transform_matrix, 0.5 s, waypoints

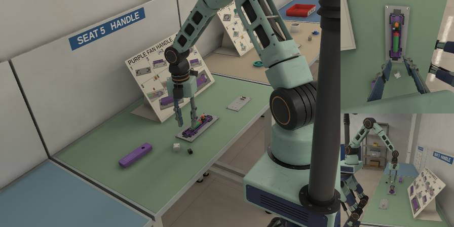R 496 -106 75, 0 0 -100, -95 -31 0, 42. Base. Camera -246 725 785, 60 -61 -51, -76 -63 -14
matrix: 0.311 -0.951 -0.002 0.496 -0.951 -0.311 -0.001 -0.106 0.000 0.002 -1.000 0.075; gripper: 0.042
base: 0.000 0.000 0.000

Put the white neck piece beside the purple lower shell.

matrix: 0.566 -0.824 -0.003 0.490 -0.824 -0.566 0.003 -0.024 -0.004 0.001 -1.000 0.058
